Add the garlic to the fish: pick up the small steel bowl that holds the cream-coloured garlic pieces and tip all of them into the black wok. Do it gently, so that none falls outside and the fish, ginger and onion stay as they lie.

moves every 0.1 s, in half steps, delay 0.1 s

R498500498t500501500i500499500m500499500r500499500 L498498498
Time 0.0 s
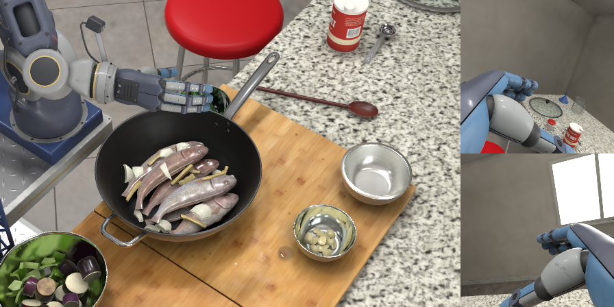C550 R495716468582534546556466424080t513490603i518589604m503590605r489590602e409675530 L436704639580532450442519421081t513510603i518411604m503411605r489410602e364675567

R504504498498498502500t500512501i500488501m500488500r500488500
R510512497492496503500t500511501i500486501
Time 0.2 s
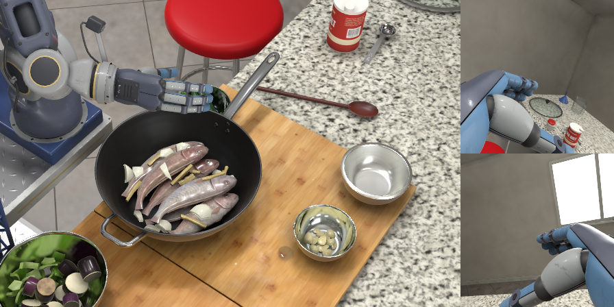C550 R495716468582534546556466424080t513490603i518588605m503589605r489589602e409675530 L436704639580532449442519421081t513510603i518411604m503411605r489410602e364675567

R521522493486492505500t500514501i500487501m500488500r500489500
R531532492481488507500t500505500i500496500m500495500
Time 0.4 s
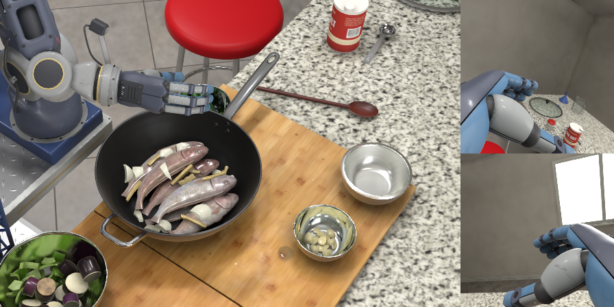C550 R497718468581537546558464427066t513500604i518577605m503579605r489579602e411675528 L436704639580532449442519421081t513510603i518411604m503411605r489410602e364675567

R539540493477486508500t500505500i500497500m500495500r500495500
R545548491475484508500t500504500m500499500r500496500
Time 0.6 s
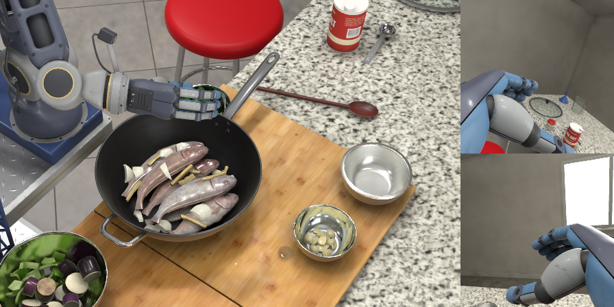C550 R501722468577543547563460433059t513504605i518574606m503576605r490577602e415675525 L436704639580532449442519421081t513510603i518411604m503411605r489410602e364675567

R547556489473482510500t501516500i500492500m500495500
R549560490471482510500t500507500i500497500m500498500
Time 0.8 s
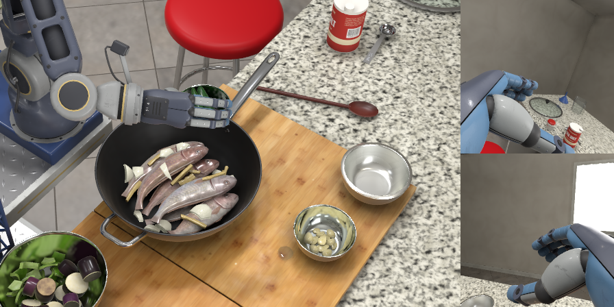C550 R506727467573550547568456441055t513506605i518573606m503575605r490574602e421675520 L436704639580532449442519421081t513510603i518411604m503411605r489410602e364675567

R549562492471484510500t501516498i500491499m500493499
R549564492473484510500t499492500i500504500m500500499
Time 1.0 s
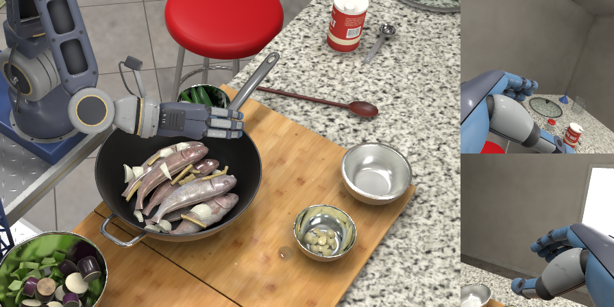C550 R511734466568558546573453451044t513514605i518569606m503572605r490573602e428676515 L436704639580532449442519421081t513510603i518411604m503411605r489410602e364675567

R549566492473484510500i500504500m500501500
R549566492471482510500
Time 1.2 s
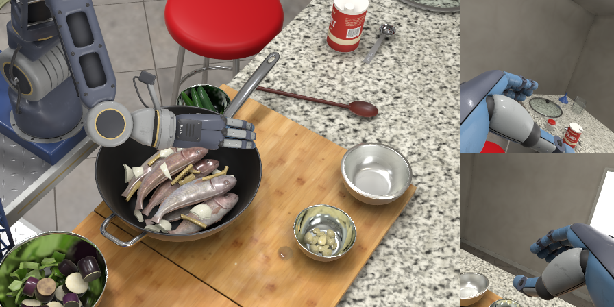C550 R516742465563565544578451460042t513515605i518568605m503570605r490573602e435677511 L436704639580532449442519421081t513510603i518411604m503411605r489410602e364675567

R547568491471484510500
R545570491473484510500
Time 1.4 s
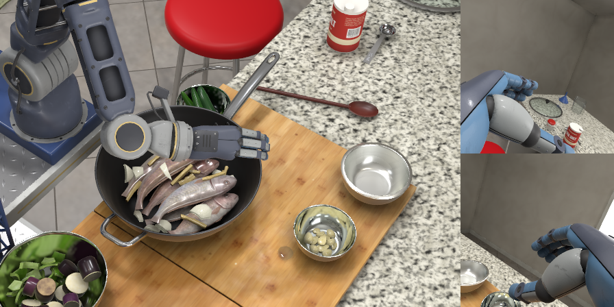C550 R521749464557571540582451471052t512507605i518572605m503572605r490573602e442680507 L436704639580532449442519421081t513510603i518411604m503411605r489410602e364675567

R545572493473484510500
R542572495473484510500
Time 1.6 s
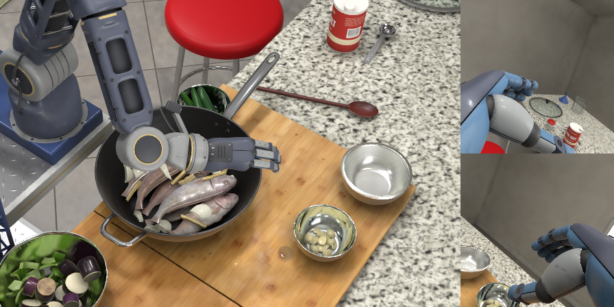C550 R526757463552577536585451481053t512506605i518572605m503572605r490573602e448683504 L436704639580532449442519421081t513510603i518411604m503411605r489410602e364675567

R540574495473484510500
R540574495473484510500e550534476
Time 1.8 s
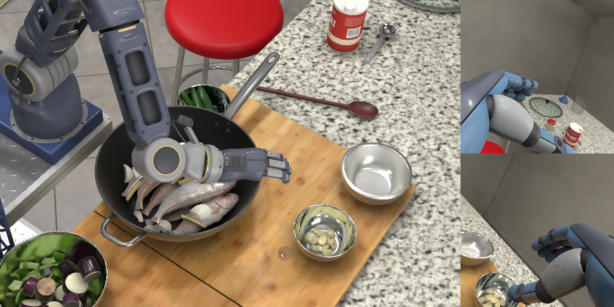C550 R531766463547583531588453491053t512506605i518572605m503572605r490573602e455686501 L436704639580532449442519421081t513510603i518411604m503411605r489410602e364675567

R538576497471484510500
R534576496471484510500
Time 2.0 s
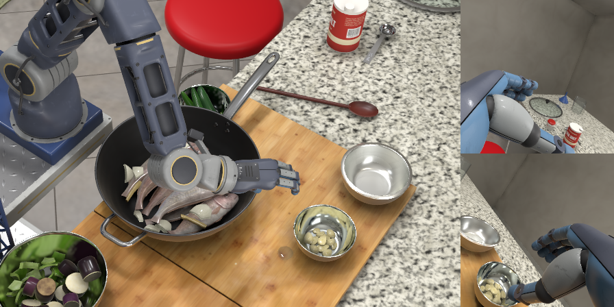C550 R535774462542587525590456501053t512506605i518572605m503572605r490573602e461690498 L436704639580532449442519421081t513510603i518411604m503411605r489410602e364675567

R530572498473484510500
R524568500477486508500
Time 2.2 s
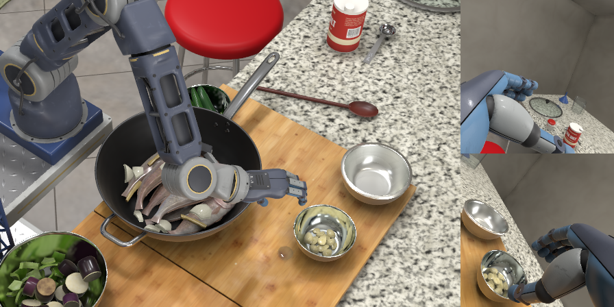C550 R539783462537591518591460511053t512506605i518572605m503572605r490573602e466694497 L436704639580532449442519421081t513510603i518411604m503411605r489410602e364675567

R518556501481488507500
R512544501486492505500
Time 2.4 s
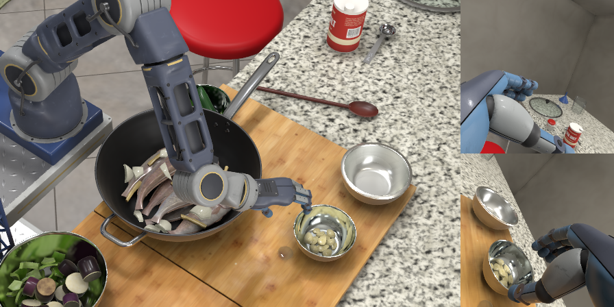C550 R541790462534593513591464519053t512506605i518572605m503572605r490573602e471697496 L436704639580532449442519421081t513510603i518411604m503411605r489410602e364675567

R506526500490496503500
R500510500496498502500
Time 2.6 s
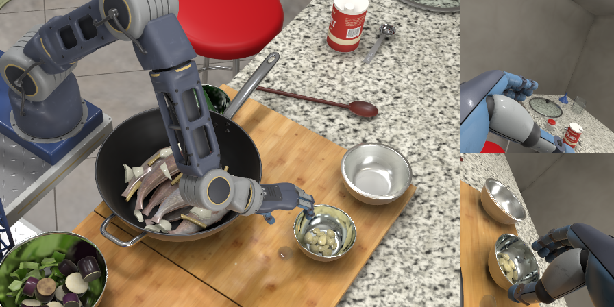C550 R542794462532594509591467523053t512506605i518572605m503572605r490573602e474700495 L436704639580532449442519421081t513510603i518411604m503411605r489410602e364675567

hold
hold
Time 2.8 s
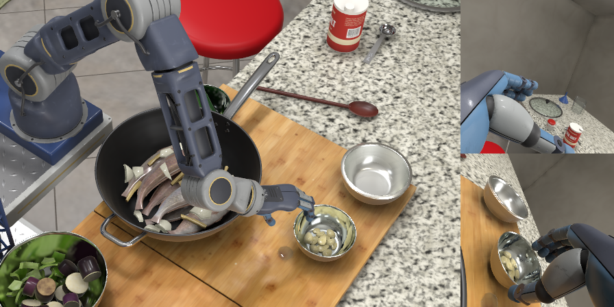C550 R543795462531595508591468524053t512506605i518572605m503572605r490573602e474701496 L436704639580532449442519421081t513510603i518411604m503411605r489410602e364675567

hold
hold
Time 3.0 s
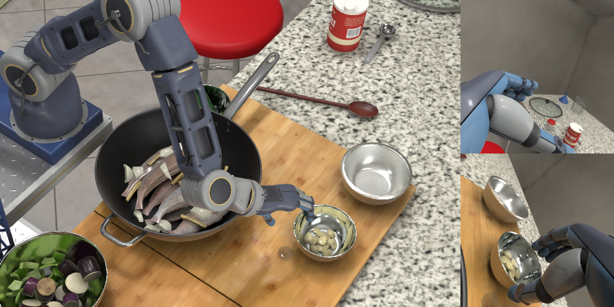C550 R542795462531595508591468524053t512506605i518572605m503572605r490573602e474701495 L436704639580532449442519421081t513510603i518411604m503411605r489410602e364675567

hold
R496496498
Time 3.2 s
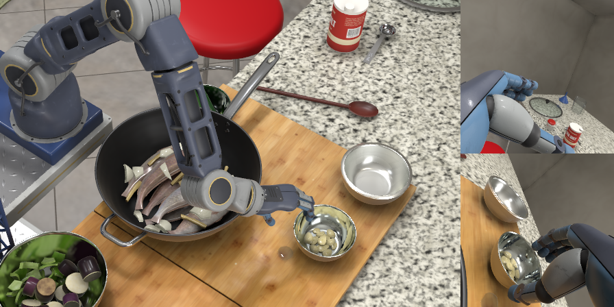C550 R542795462531595508591468524053t512506605i518572605m503572605r490573602e474701495 L436704639580532449442519421081t513510603i518411604m503411605r489410602e364675567

hold
hold
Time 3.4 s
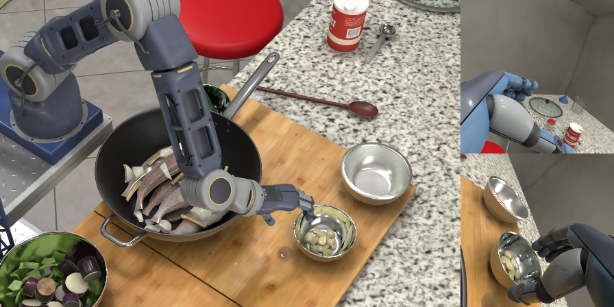C550 R542795462531595508591467524053t512506605i518572605m503572605r490573602e474700495 L436704639580532449442519421081t513510603i518411604m503411605r489410602e364675567

R500502498i500499500m500499500r500499500
R504516498t501503500i500495500m500495500r500495500
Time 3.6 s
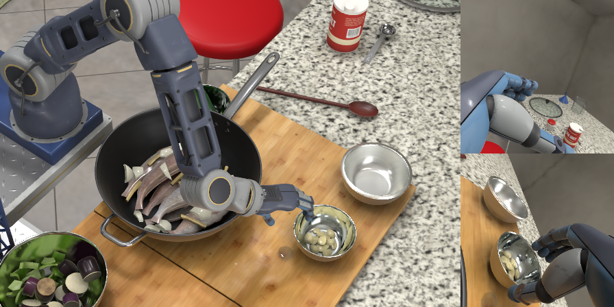C550 R542795462531595508591467524053t512506605i518572605m503572605r490573602e474700495 L436704639580532449442519421081t513510603i518411604m503411605r489410602e364675567

R510532501
R514546501i500495500m500495500r500495500
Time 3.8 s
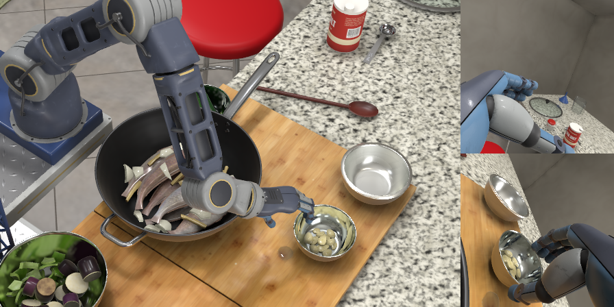C550 R543797462531595508591467524050t512507605i518570605m503570605r490571602e475701495 L436704639580532449442519421081t513510603i518411604m503411605r489410602e364675567

R514554501t500503500i500495500m500495500r500495500
R510550501t500503500i500495500m500495500r500495500
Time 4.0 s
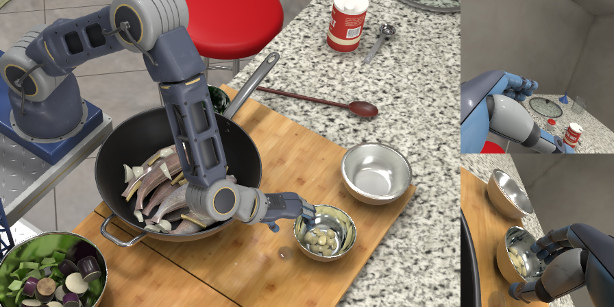C550 R545802462531595509591468524046t513509605i518567605m503567605r490568602e478705494 L436704639580532449442519421081t513510603i518411604m503411605r489410602e364675567

R506538500t500504500i500495500m500495500r500495500
R504526500t500504500i500495500m500495500r500495500
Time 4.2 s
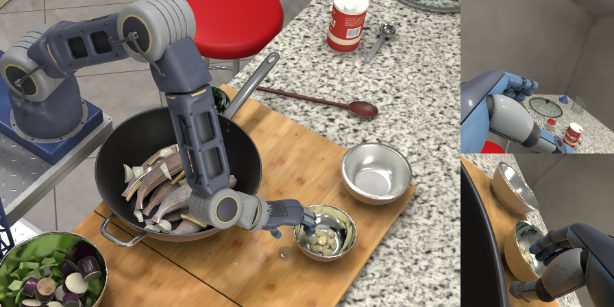C550 R546808462531595509591468524041t513510605i518564605m503564605r490565602e481708492 L436704639580532449442519421081t513510603i518411604m503411605r489410602e364675567

R502518500t500504500i500494500m500495500r500495500
R500510500t500505500i500494500m500495500r500495500
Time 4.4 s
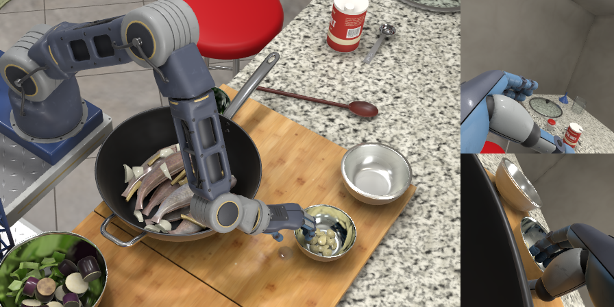C550 R547810463531595508591467524035t513513605i518561605m503561605r490562602e482711491 L436704639580532449442519421081t513510603i518411604m503411605r489410602e364675567

Rt500505500i500494500m500495500r500495500
Rt500505500i500494500m500495500r500495500
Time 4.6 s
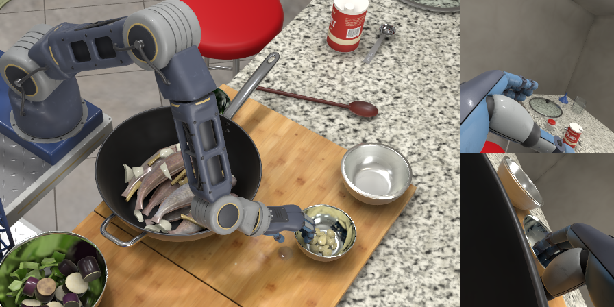C550 R547811463531595508591467524029t513515605i518557606m503558605r490559602e483712491 L436704639580532449442519421081t513510603i518411604m503411605r489410602e364675567

Rt500506500i500494500m500495500r500494500
Rt500506500i500494500m500495500r500494500
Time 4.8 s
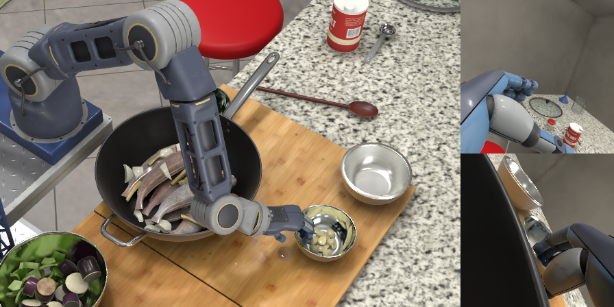C550 R547811463531595508591467524023t513518605i518554606m503555605r490556602e483712491 L436704639580532449442519421081t513510603i518411604m503411605r489410602e364675567

Rt500506500i500494500m500495500r500494500
Rt500506500i500499500m500495500r500494500
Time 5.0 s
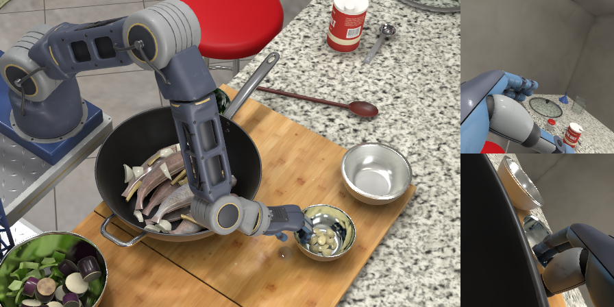C550 R547811463531595508591467524017t513522605i518551606m503552605r490552602e483712491 L436704639580532449442519421081t513510603i518411604m503411605r489410602e364675567

Rt500506500m500495500r500494500
Rt500506500m500495500r500494500
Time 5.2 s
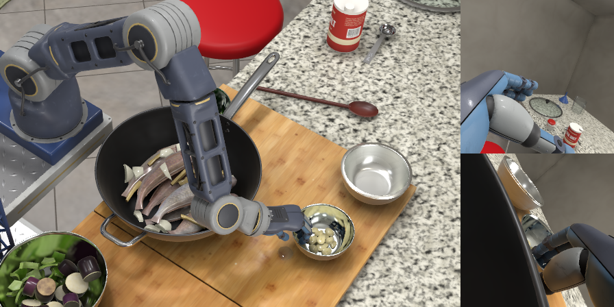C550 R547811463531595508591467524012t513525605i518549606m503549605r490549603e483712491 L436704639580532449442519421081t513510603i518411604m503411605r489410602e364675567

Rt500507500m500495500r500494500
Rt500507500m500495500r500499499
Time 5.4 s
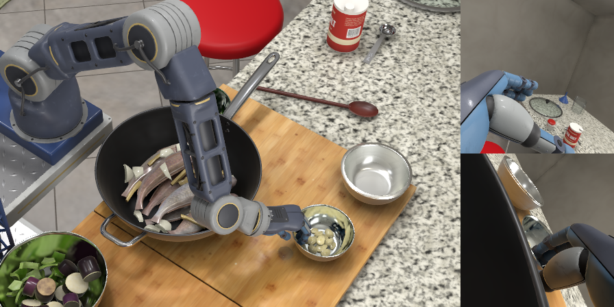C550 R547811463531595508591467524007t513528605i518550606m503546605r489546603e483712491 L436704639580532449442519421081t513510603i518411604m503411605r489410602e364675567

Rt500507500
R498496500t500507498i500495499m500498499r500498499
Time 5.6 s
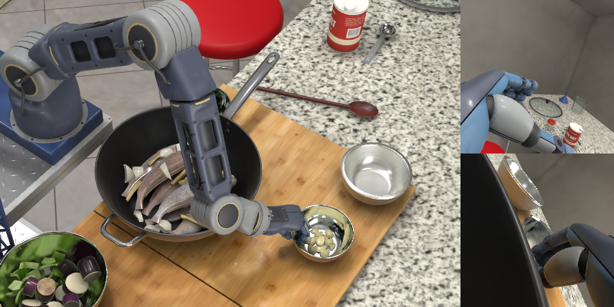C550 R547811463531595508591467524003t513532605i518550606m503544606r489544602e483712491 L436704639580532449442519421081t513510603i518411604m503411605r489410602e364675567

R498484500t501518492i499488496m500495497r500498499
R498470498t503529484i499482492m501490494r501496498
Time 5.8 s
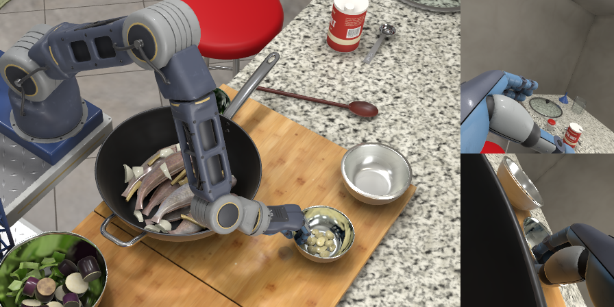C550 R547811463531595508591468524000t513533605i518549606m503544606r489544602e483711491 L436704639580532449442519421081t513510603i518411604m503411605r489410602e364675567

R496450498t504531481i499481491m501489494r501495498
R492430499500498500500t503531481i499480490m501488493r501496498
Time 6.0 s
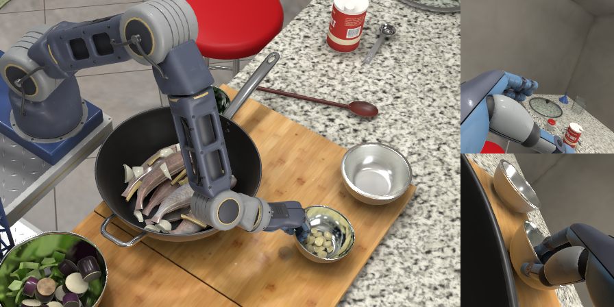C550 R547807463531595508592468524000t514536604i517548605m504543605r490544602e482710492 L436704639580532449442519421081t513510603i518411604m503411605r489410602e364675567

R480412501500494500500t502530482
R464402499500490498500
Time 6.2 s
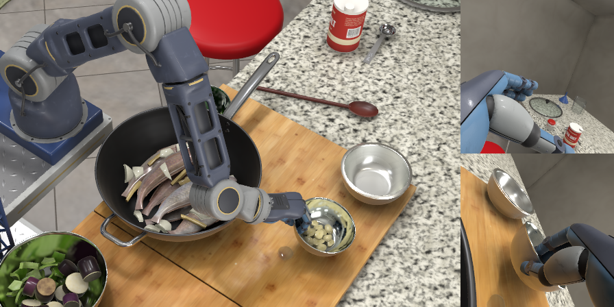C550 R546799463531595509591468525000t515536604i517548605m504543605r490543601e479705494 L436704639580532449442519421081t513510603i518411604m503411605r489410602e364675567

R442408502500484498500m501489494
R422424502500482500500
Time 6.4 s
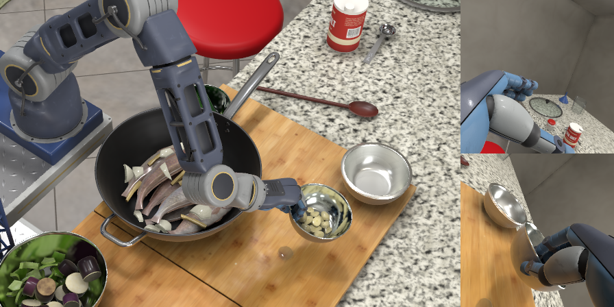C550 R541789463531594510590467529000t515536604i518548605m503542605r490543601e473699496 L436704639580532449442519421081t513510603i518411604m503411605r489410602e364675567

R405442505500482500500
R397458509502482500500
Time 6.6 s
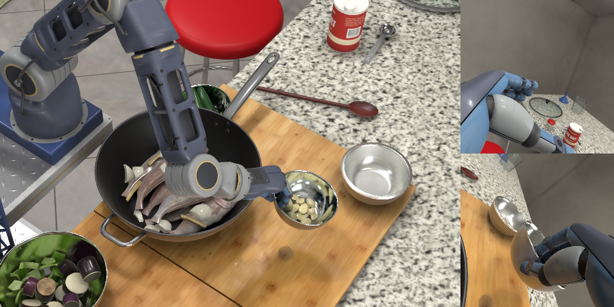C550 R532781463531595512588467535000t515536604i518548605m503542605r490543601e467694498 L436704639580532449442519421081t513510603i518411604m503411605r489410602e364675567

R393472510502482502500t500529483
R391482510500484504500
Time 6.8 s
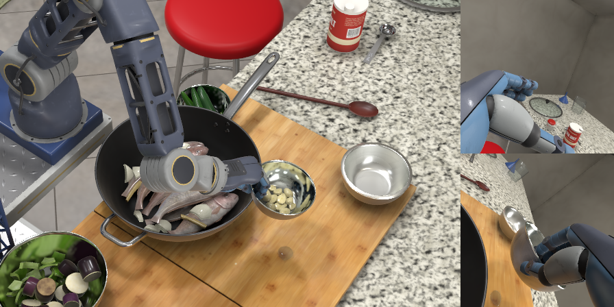C550 R521777465530594514585467541000t515536604i518548605m503542605r490543601e461690499 L436704639580532449442519421081t513510603i518411604m503411605r489410602e364675567

R389486510499486510500
R391488512497488518500
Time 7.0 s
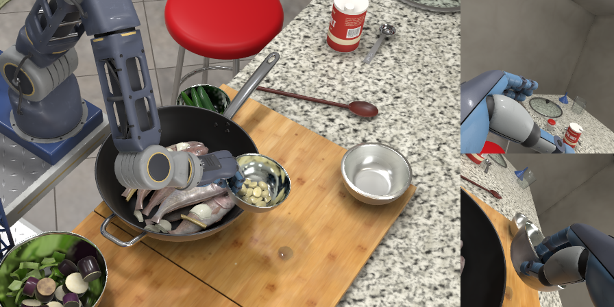C550 R509776466527595515584469545000t515536604i518548605m503542605r490543601e455687499 L436704639580532449442519421081t513510603i518411604m503411605r489410602e364675567

R395492512494488524500
R397494514494490528500
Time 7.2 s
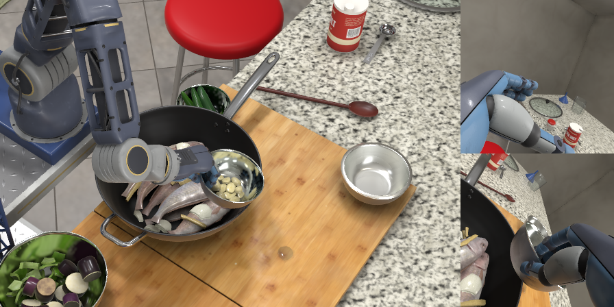C550 R498775467519597514584476549000t515536604i518548605m503542605r490543601e450684502 L436704639580532449442519421081t513510603i518411604m503411605r489410602e364675567

R397498514494492530500
R395502514494492530500
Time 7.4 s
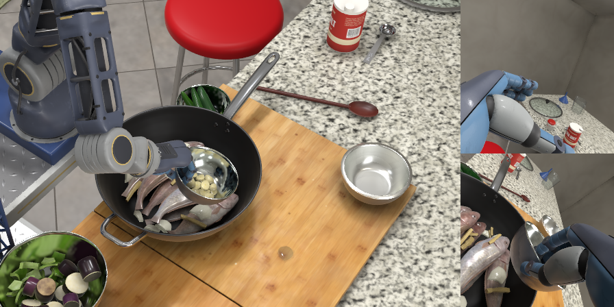C550 R486774469509599512584486552000t515536604i518548605m503542605r490543601e445681505 L436704639580532449442519421081t513510603i518411604m503411605r489410602e364675567

R395508514494492528500
R397514516492494523500t499529483
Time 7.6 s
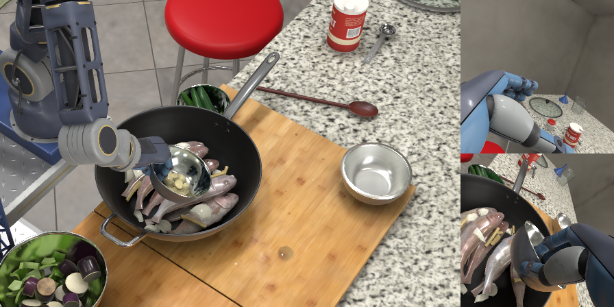C550 R475775470498599510583496555000t515536604i518548605m503542605r490543601e440679508 L436704639580532449442519421081t513510603i518411604m503411605r489410602e364675567

R409518515495496518500
R423518512497498512500
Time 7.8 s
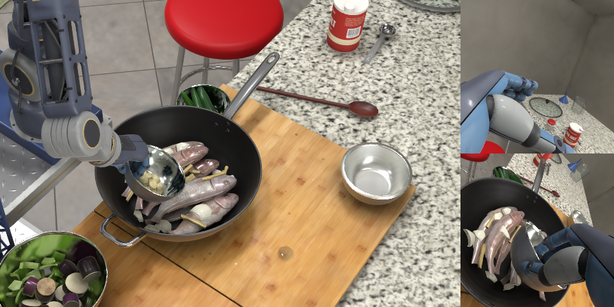C550 R464777472490599507582504557000t515536604i518548605m503542605r490543601e435677510 L436704639580532449442519421081t513510603i518411604m503411605r489410602e364675567

R441516508497498508500
R458514505
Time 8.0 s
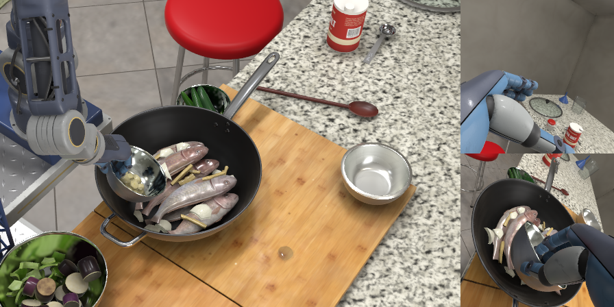C550 R456779474487599506582507557000t515536604i518548605m503542605r490543601e432677511 L436704639580532449442519421081t513510603i518411604m503411605r489410602e364675567

R476508502
hold
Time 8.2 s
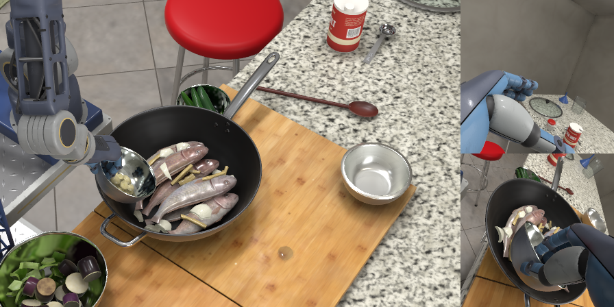C550 R453780474486599506582508557000t515536604i518548605m503542605r490543601e431677511 L436704639580532449442519421081t513510603i518411604m503411605r489410602e364675567

Rt498529483m501489493
hold
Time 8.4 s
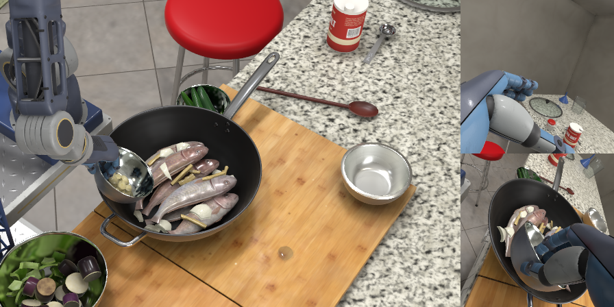C550 R452780474486599506582508557000t515536604i518548605m503542605r490543601e431677511 L436704639580532449442519421081t513510603i518411604m503411605r489410602e364675567

hold
hold
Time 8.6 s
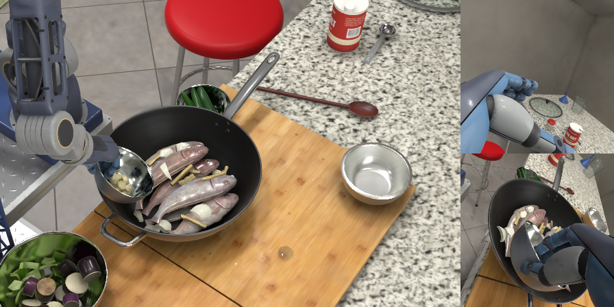C550 R452780474486599506582509557000t515536604i518547605m506543605r490543601e431677511 L436704639580532449442519421081t513510603i518411604m503411605r489410602e364675567

hold
R500500498
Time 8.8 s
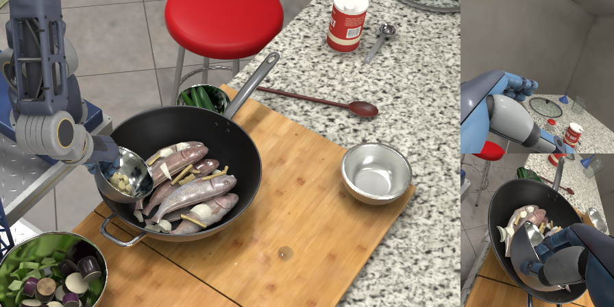C550 R452780474486599506582509557000t515536604i518547605m506543605r490543601e431677511 L436704639580532449442519421081t513510603i518411604m503411605r489410602e364675567

hold
hold
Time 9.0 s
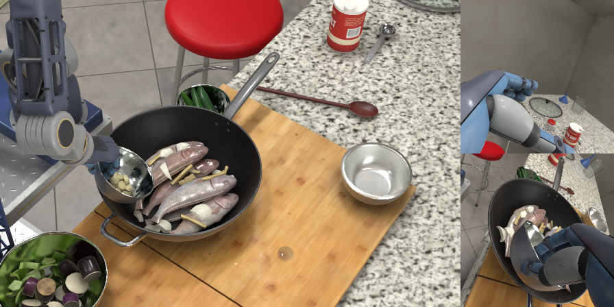C550 R452780474486599506582509557000t515536604i518547605m506543605r490543601e431677511 L436704639580532449442519421081t513510603i518411604m503411605r489410602e364675567

hold
R502492500497500508500
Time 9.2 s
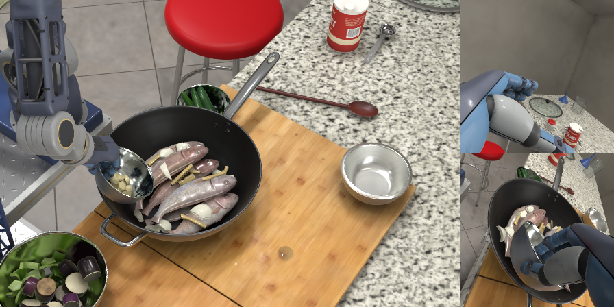C550 R452780474486599506582509557000t515536604i518547605m506543605r490543601e431677511 L436704639580532449442519421081t513510603i518411604m503411605r489410602e364675567

R508484501495500516500
R514476503492500525500t497528483
